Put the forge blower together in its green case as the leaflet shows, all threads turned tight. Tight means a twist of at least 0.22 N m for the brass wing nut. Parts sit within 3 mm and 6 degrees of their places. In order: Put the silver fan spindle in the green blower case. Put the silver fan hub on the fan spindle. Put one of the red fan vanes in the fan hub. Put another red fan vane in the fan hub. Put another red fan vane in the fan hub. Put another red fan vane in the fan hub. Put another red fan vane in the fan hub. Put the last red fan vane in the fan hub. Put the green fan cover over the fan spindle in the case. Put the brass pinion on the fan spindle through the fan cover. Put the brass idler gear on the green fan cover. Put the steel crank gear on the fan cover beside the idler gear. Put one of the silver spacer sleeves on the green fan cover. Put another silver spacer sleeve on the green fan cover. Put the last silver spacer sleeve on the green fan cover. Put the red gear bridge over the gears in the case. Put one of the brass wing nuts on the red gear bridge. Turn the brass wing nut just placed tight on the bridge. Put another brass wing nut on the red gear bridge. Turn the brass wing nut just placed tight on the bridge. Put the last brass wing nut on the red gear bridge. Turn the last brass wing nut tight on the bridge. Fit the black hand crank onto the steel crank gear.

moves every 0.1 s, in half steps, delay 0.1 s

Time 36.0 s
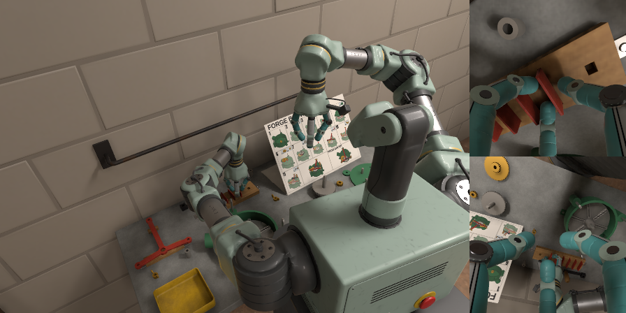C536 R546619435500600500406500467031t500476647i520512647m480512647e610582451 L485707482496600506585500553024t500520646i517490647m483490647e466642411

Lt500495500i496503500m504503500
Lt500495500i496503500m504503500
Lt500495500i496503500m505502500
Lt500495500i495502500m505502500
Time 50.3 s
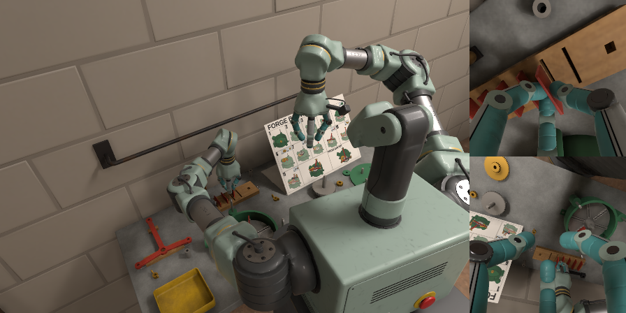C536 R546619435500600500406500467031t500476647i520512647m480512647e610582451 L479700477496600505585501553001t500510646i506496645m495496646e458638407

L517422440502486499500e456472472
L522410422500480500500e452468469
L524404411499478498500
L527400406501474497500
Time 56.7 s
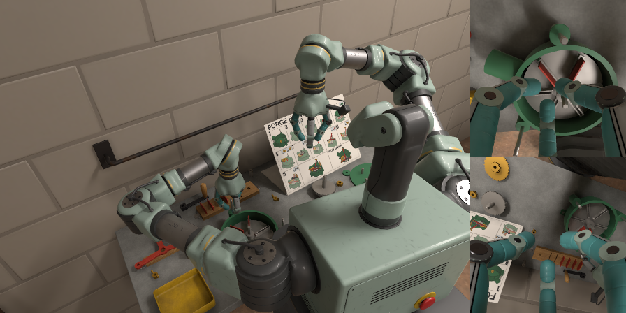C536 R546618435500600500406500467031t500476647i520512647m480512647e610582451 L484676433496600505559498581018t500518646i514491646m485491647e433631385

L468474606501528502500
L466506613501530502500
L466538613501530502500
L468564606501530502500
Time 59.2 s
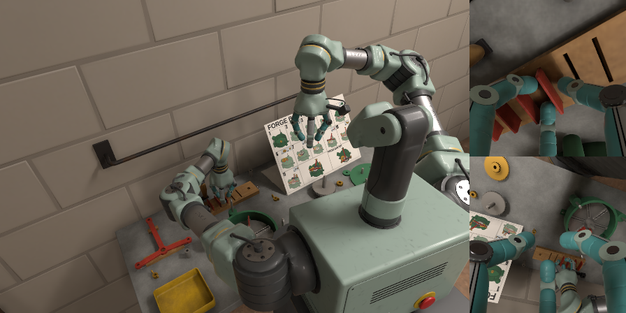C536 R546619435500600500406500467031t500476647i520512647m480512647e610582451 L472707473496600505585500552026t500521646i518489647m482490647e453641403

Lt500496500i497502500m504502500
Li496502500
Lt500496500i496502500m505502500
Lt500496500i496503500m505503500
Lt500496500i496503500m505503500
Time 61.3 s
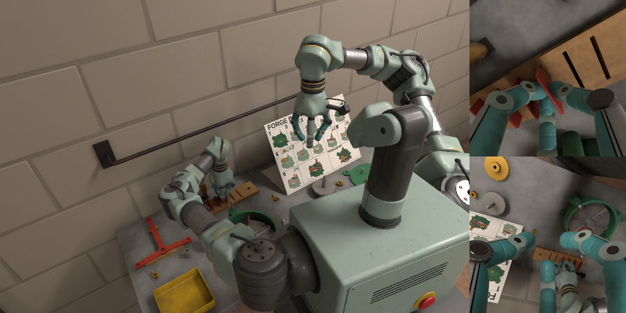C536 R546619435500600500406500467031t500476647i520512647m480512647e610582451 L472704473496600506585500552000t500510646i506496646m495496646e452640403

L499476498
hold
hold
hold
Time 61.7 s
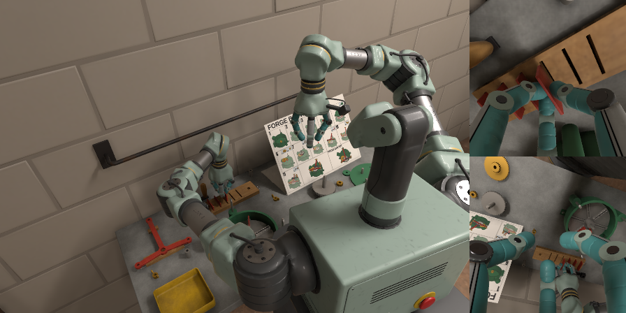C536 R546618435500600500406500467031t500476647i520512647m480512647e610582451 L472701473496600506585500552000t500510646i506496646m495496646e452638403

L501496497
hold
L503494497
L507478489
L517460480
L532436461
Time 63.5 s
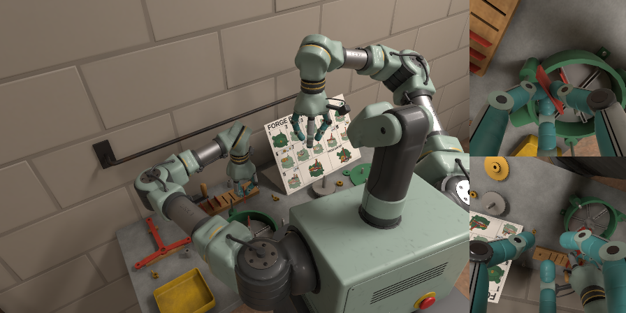C536 R546618435500600500406500467031t500476647i520512647m480512647e610582451 L494677445499600505600501505000t500510646i506496646m495496646e442623396

L541520449497576497500
L541526449497576497500
L538532453499576496500e505520503
L536542453499574496500e502530499
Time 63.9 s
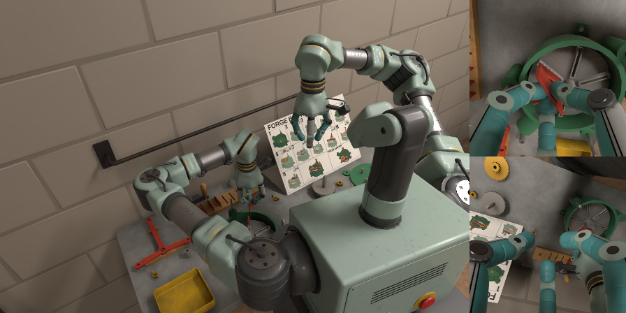C536 R546619435500600500406500467031t500476647i520512647m480512647e610582451 L501680437501600503593500464000t500510646i506496646m495496646e442623396

L531550459499574496500
L525558467499568496500
L519560475501562496500
L512556486501548497500
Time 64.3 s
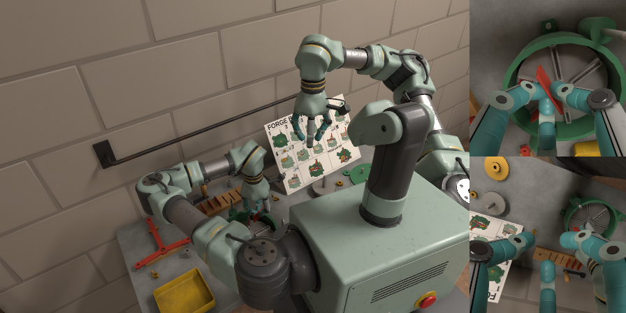C536 R546618435500600500406500467031t500476647i520512647m480512647e610581451 L506687430504600501572498430000t500510646i506496646m495496646e442627396

L508548491501534497500
L503532495
L503518495500510500500
L501504497
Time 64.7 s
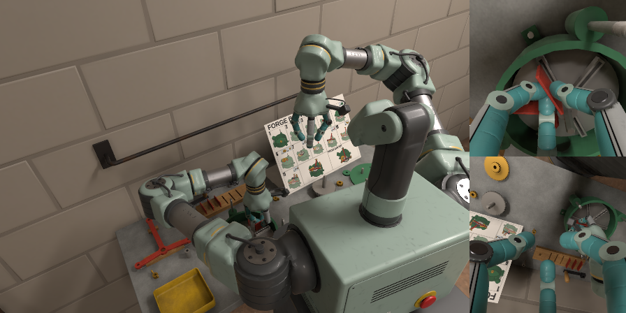C536 R546619435500600500406500467031t500476647i520512647m480512647e610581451 L507696428506600500555497416000t500510646i506496646m495496646e442631396

hold
hold
L500500500
L500502500499498503500
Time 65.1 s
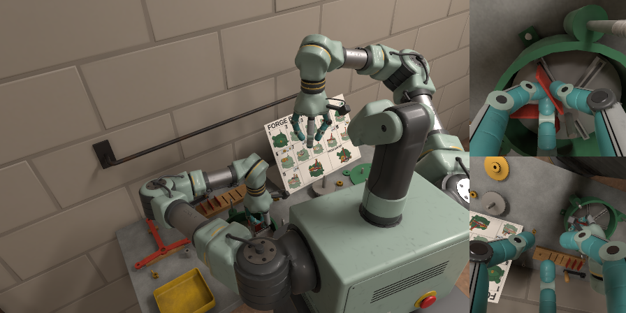C536 R546618435500600500406500467031t500476647i520512647m480512647e610581451 L507696428505600500553497415000t500510646i506496646m495496646e442632396

L500506500
L502508499
L502510499
L502510499
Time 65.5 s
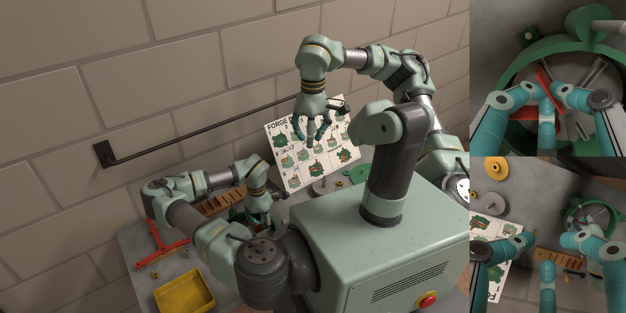C536 R546619435500600500406500467031t500476647i520512647m480512647e610581451 L507698429504600499554497416000t500510646i506496646m495496646e443632396

L502508499
L501508497
hold
hold
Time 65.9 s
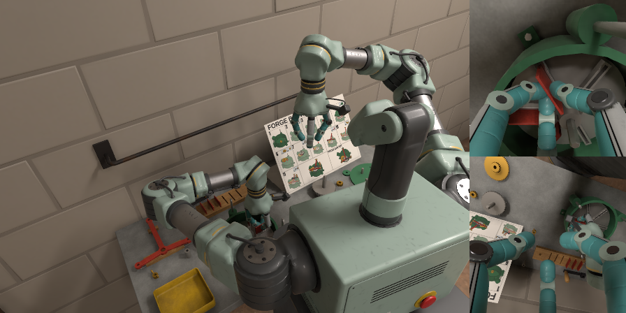C536 R546618435500600500406500467031t500476647i520512647m480512647e610581451 L507699429504600500554497416000t500510646i506496646m495496646e443633396

hold
hold
L499502498501500497500
L501506497501502497500
hold
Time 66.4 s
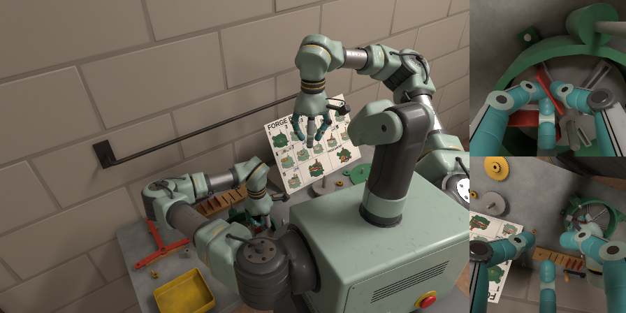C536 R546619435500600500406500467031t500476647i520512647m480512647e610581451 L507700428505600500554497416000t500510646i506496646m495496646e443634396

L502502499
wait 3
Lt500489494i487508491m513508491
Lt500496498i496503497m505503497
Lt500501500i501500500m499500500
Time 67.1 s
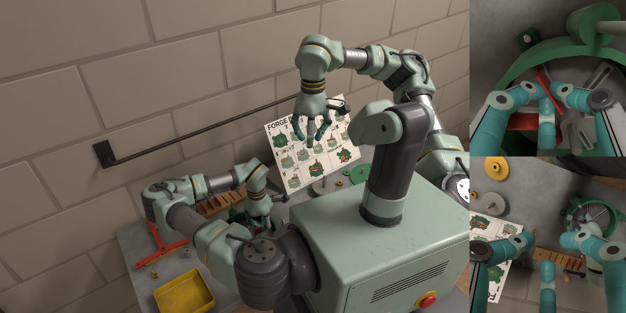C536 R546619435500600500406500467031t500476647i520512647m480512647e610581451 L508701429506600500553497415000t500511646i506496646m495496646e443634396

Lt500502500i502499500m498499500
Lt500503500i502499500m497499500
Lt500503500i503498500m496498500
Lt500506500i506497500m491496500
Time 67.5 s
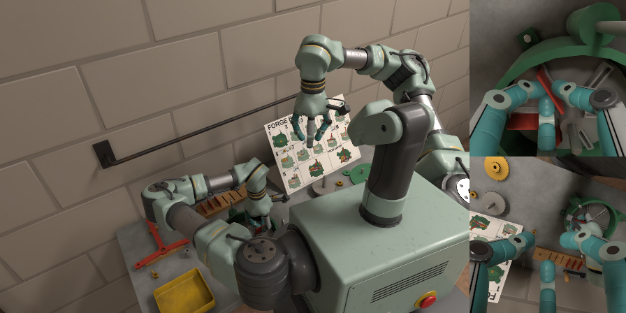C536 R546619435500600500406500467031t500476647i520512647m480512647e610581451 L508701429506600500553497415006t500514647i509494647m493494646e443634396

Lt500503500m493497500
Li504498500
hold
hold
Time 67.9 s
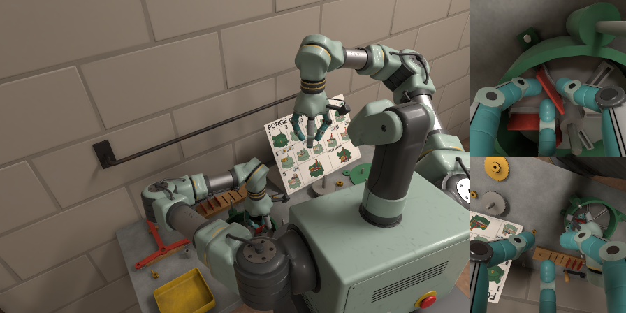C536 R546619435500600500406500467031t500476647i520512647m480512647e610581451 L508701429506600500553497415018t500518647i514492646m486491646e443634396

L501496497i502499500
L501492497
L501476497
L500456500500498500500i502500501
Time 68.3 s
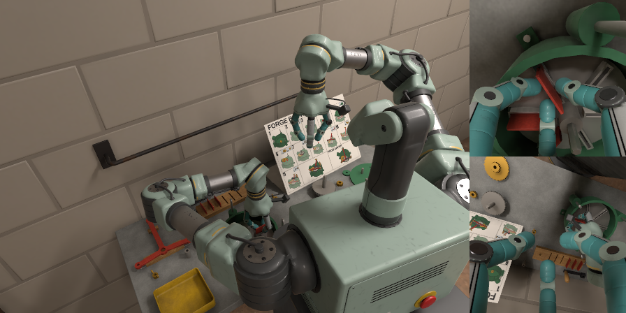C536 R546619435500600500406500467031t500476647i520512647m480512647e610581451 L508701428506600500553497415019t500518647i514491646m485491646e443634396

L498430501500486500500
L493408504501472502500i500501500
L483390514499456503500i499500500
L471382528499442504500e491438499
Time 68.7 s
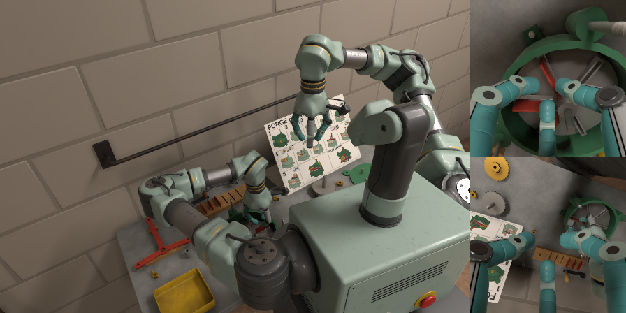C536 R546619435500600500406500467031t500476647i520512647m480512647e610581451 L507692429505600500558497418020t500518647i516491647m485491646e442629396

L455392543499434503500
L440412557499428503500
L424438572501424504500
L411464583501418504500
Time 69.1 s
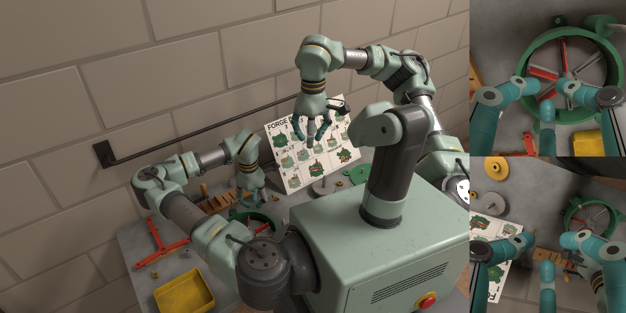C536 R546619435500600500406500467031t500476647i520512647m480512647e610582451 L501676435504600501581498442019t500518647i515491647m485491646e441620395

L404496589501416504500
L402524589503414503500
L407552586503412503500
L411572583505412503500
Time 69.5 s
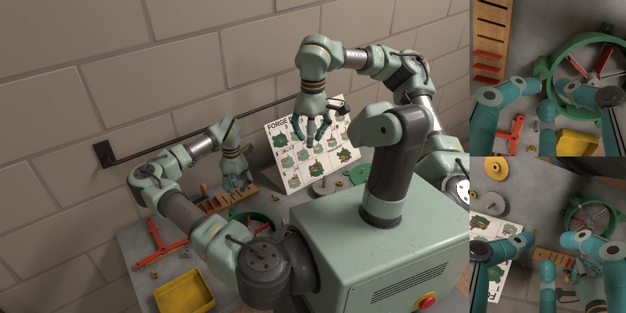C536 R546618435500600500406500467031t500476647i520512647m480512647e610582451 L487673449501600503598499483019t500518647i515491647m485491646e440618394

L416586579505416503500
L422594573505422503500e525572519
L432590563505434503500e530572522
L447582550505448503500
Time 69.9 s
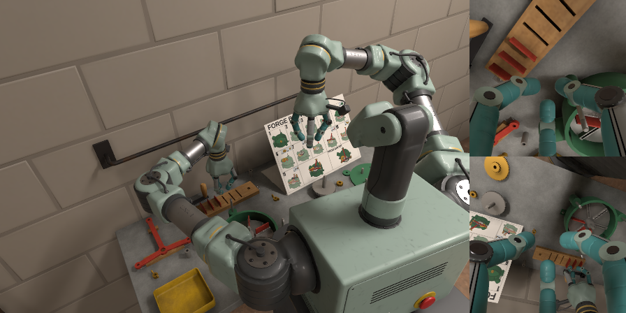C536 R546619435500600500406500467031t500476647i520512647m480512647e610582451 L473685462499600504596500529019t500518647i515491647m485491646e442626396

L464568532505464503500
L481556519
L492534507503490501500
hold
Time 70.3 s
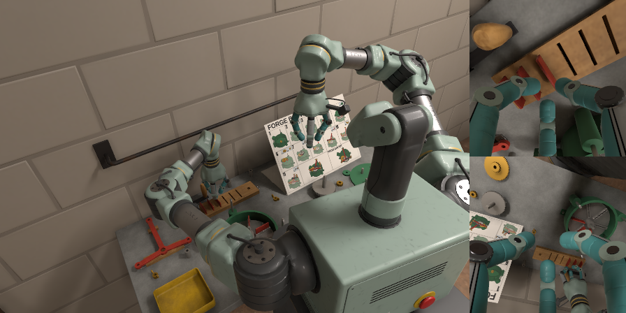C536 R546619435500600500406500467031t500476647i520512647m480512647e610582451 L466697469497600505586500551019t500518647i515491647m485491646e446635398

hold
L502500499
hold
hold
L501512497t500503500i503498500m497499500
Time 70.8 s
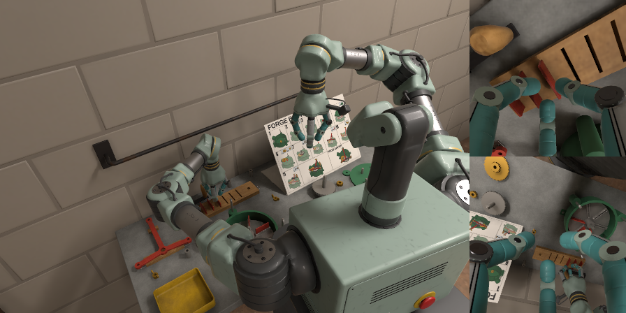C536 R546618435500600500406500467031t500476647i520512647m480512647e610582451 L465699469497600506585500552019t500518647i515491647m485491646e446636399

L499526496501500502500
L499538496m497499500
L499540498
L501530497
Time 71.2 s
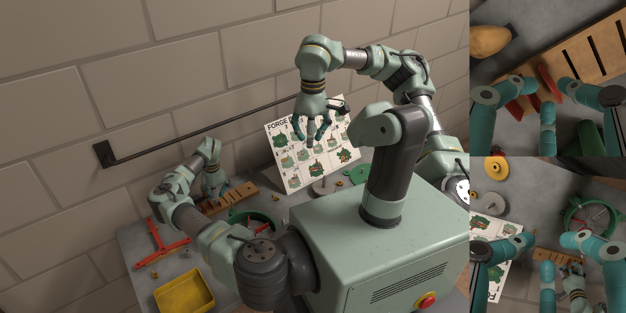C536 R546618435500600500406500467031t500476647i520512647m480512647e610582451 L465703469496600506585500552025t500521647i518489647m483490646e446638398

hold
hold
hold
hold
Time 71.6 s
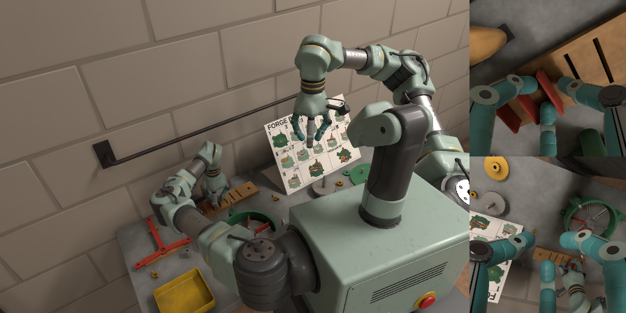C536 R546618435500600500406500467031t500476647i520512647m480512647e610582451 L465707469496600506585501552026t500521647i518489647m482490646e447641398

Lt500495500i496503500m504502500
Lt500494500i495503500
Lt500494500i495503500m504502500
Lt500494500i495503500m504502500
Lt500494500i495503500m504502500
